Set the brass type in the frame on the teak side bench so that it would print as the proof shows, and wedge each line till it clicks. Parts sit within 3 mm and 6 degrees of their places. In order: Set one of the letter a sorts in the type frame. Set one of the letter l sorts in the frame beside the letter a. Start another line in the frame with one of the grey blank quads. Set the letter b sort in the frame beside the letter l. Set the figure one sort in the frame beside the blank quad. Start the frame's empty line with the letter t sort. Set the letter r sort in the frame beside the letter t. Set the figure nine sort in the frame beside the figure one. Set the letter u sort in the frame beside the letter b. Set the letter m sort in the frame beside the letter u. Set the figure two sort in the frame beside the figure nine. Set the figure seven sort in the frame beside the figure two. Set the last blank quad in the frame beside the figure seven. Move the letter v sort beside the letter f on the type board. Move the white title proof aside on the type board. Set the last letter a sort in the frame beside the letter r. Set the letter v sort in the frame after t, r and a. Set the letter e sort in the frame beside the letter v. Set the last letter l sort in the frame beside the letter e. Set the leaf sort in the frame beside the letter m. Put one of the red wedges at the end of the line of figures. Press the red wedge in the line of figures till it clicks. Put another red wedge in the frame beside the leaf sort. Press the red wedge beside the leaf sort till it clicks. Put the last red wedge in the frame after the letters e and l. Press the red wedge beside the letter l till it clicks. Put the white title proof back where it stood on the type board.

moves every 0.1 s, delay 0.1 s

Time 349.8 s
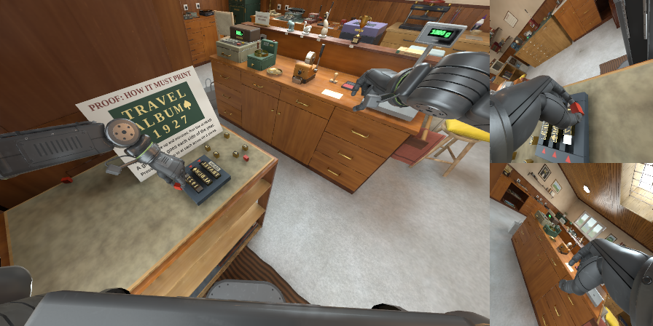C550 R574559349502588547504453588019t512518604i513561605m506537563r491534555l482533550e626543255 L448613320498600499401498515008t513475604i513447605m505462553r492465548l482465543e381551272

L497498522501474500500
L497499522501474500500
L497500521501475500500
L497500520501475500500
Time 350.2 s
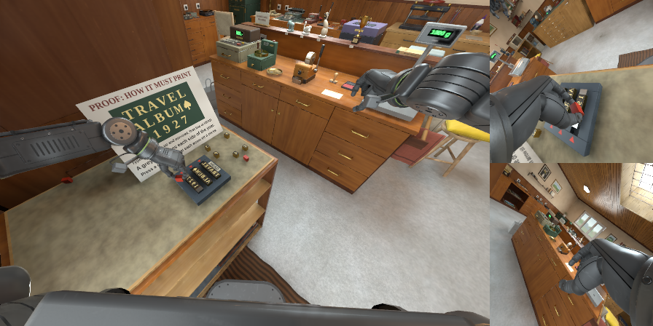C550 R574559349502588547504453588019t512518604i513561605m506537563r491534555l482533550e626543255 L447613328498600499401498486008t513475604i513447605m505462553r492465548l482465543e380551271

L496501518501475500500
L496502517501475499500
L496504515501475499500e501496501
L496505513501475499500e501497501
